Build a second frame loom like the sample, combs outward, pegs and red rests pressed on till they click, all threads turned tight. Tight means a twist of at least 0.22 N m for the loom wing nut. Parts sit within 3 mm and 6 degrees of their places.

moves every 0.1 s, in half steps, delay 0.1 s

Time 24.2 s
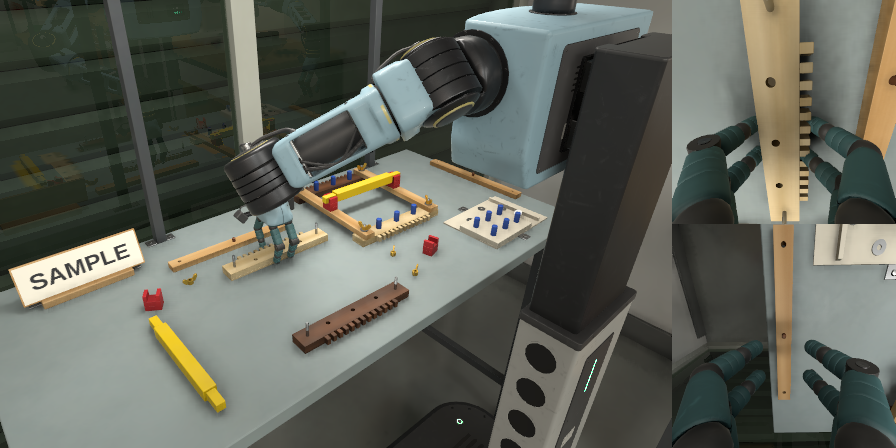C530 R606633593500600500423500436043t519470631i519529631m481529631r481471631e665556548 L468655489502600499442502582044t519530630i519470631m481472631r481524630e475576417

Li501547474m501544476r501463481
Li501547474m501544476r501463481
L500502497500502500500i501547475m501544476r501463481
Li501547475m501544476r501463481
Li501546475m501544476r501463481
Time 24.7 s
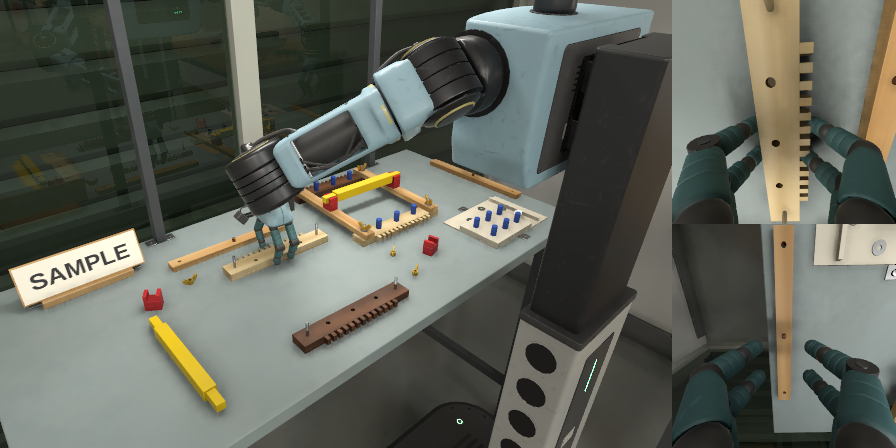C530 R606633593500600500423500436043t519470631i519529631m481529631r481471631e665556548 L468656489502600499443502582044t519530630i519470631m481472631r481524630e475577417

Li501546475m501544476r501463481
Li501546475m501544476r501463481
L500500497i501547474m501544476r501463481
Li501547474m501544476r501463481
Li501547475m501544477r501463481
Li501547474m501544476r502463481
Li501547474m501544476r502463481
Li501547474m501544476r502463481
Li501547474m501544476r502463481
L501500499i501547474m502544476r502463481
L501500499501500501500i501547474m502544476r502463481
L500500500i502547474m502544476r502463481
L500500500501498501500i502547474m502544476r502463481
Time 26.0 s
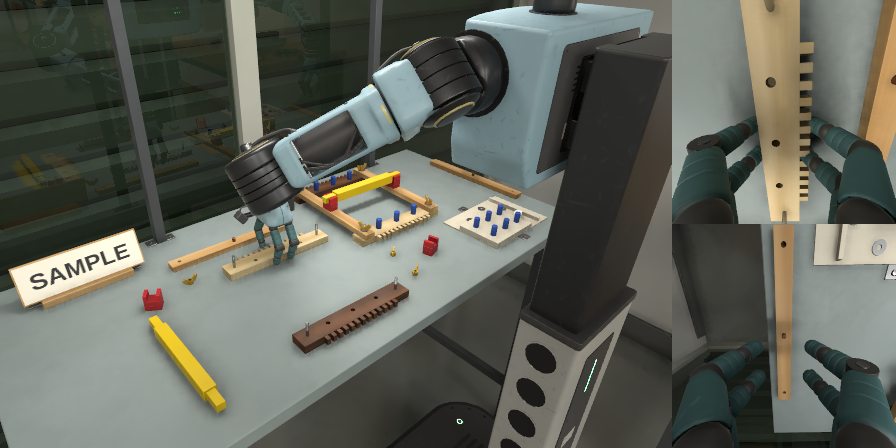C530 R606633593500600500423500436043t519470631i519529631m481529631r481471631e665556548 L468656489502600499443502582044t519530630i519470631m481472631r481524630e475577417

Li502547474m502544476r502463481
Li502547474m502544476r502463481
Li502547474m502544476r502463481
Li502547474m502544476r502463481
Li502547474m502544476r502463481
Li502547474m502544476r502463481
Li502547474m502544476r502463481
Lt499484496i501526491m501525492r501480493
Lt500501500i500501500m500501500r500501500
Lt500502500i500498500m500498500r500502500
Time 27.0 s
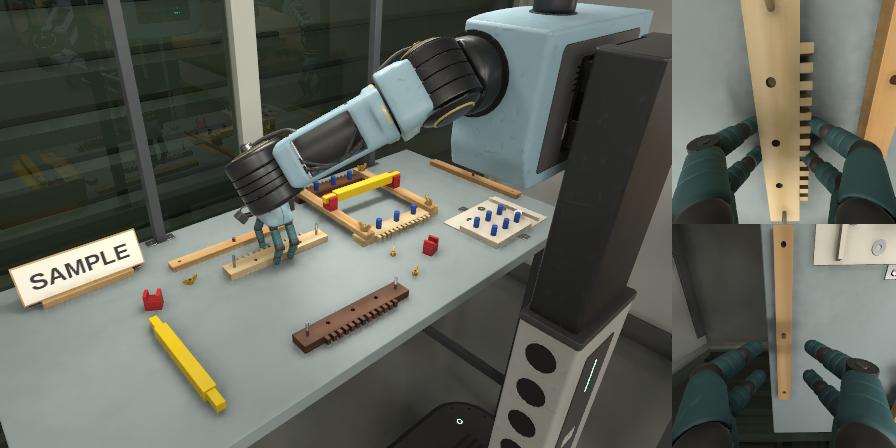C530 R606633593500600500423500436043t519470631i519529631m481529631r481471631e665556548 L468656489501600499442502582045t519531630i519470631m481472631r481524630e475577417

Lt500503500i500496500m500496500r500504500
Lt500506500i500493500m500491500r500512500
Lt500507501i500493500m500491500r500515501
Lt500507501i500495500m500494500r500516501
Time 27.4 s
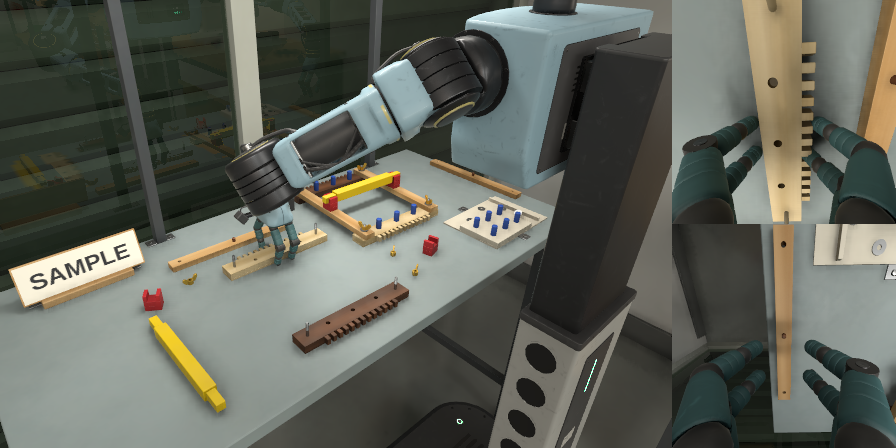C530 R606633593500600500423500436043t519470631i519529631m481529631r481471631e665556548 L468656489501600499442501582056t519537630i519465631m481466631r481529630e475577417

Lt499505501i500498500r500515501
R500504497 L500492497r500514500
R500516497 L500478497t499500500i500502500m500502500r500504501
R500536497 L500454497t500488499i500515498m500515498r500484498
